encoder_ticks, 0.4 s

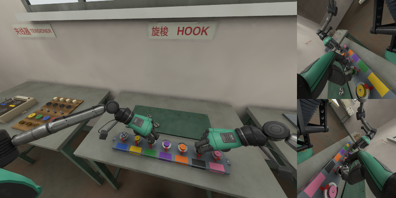R joints 32 69 -42 116 113 -58 -83, 377 -156 84, 18 27 -95, -24 95 22, 23, tips 15 28 124, 24 65 125, 7 66 125, -10 42 56, -22 41 51. L joints 44 60 -55 118 103 -54 -70, 380 80 85, 18 -26 -95, 25 94 -22, 23, tips 15 -27 124, 24 -64 125, 6 -66 125, -10 -42 57, -22 -41 52. Torso joints 278. Base. Camera 124 19 525, 76 18 -62, 21 -98 -2
2410,2836,1574,3371,3335,1385,1098,23,15,28,124,24,65,125,7,66,125,-10,42,56,-22,41,51,2547,2726,1427,3386,3215,1429,1246,23,15,-27,124,24,-64,125,6,-66,125,-10,-42,57,-22,-41,52,278,0,0,2048

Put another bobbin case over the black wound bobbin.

2408,2836,1575,3370,3339,1383,1093,8,16,40,121,23,59,123,6,59,122,-10,42,56,-21,41,52,2539,2730,1429,3390,3218,1439,1248,8,16,-41,121,23,-58,124,6,-60,123,-11,-43,56,-22,-42,51,278,0,0,2048
